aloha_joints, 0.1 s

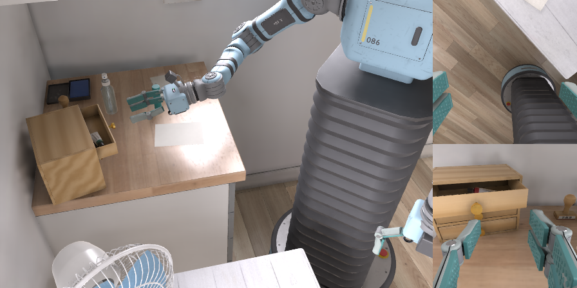R joints -12 47 104 149 55 85, 420 -563 126, 69 -69 -22, -71 -71 -1, 58. L joints 69 0 46 0 -115 0, 552 212 173, 0 0 -100, 0 -100 0, 120. Torso joints 412. Camera 1094 135 862, -62 -40 -68, -53 85 0
[1.197, 0.000, 0.800, -0.001, -1.998, 0.000, 1.00, -0.217, 0.816, 1.807, 2.594, 0.959, 1.487, 0.48, 0.412]

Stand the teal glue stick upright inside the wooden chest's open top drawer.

[1.196, -0.001, 0.805, -0.001, -2.000, 0.000, 1.00, -0.217, 0.756, 1.877, 2.551, 1.188, 1.476, 0.48, 0.412]
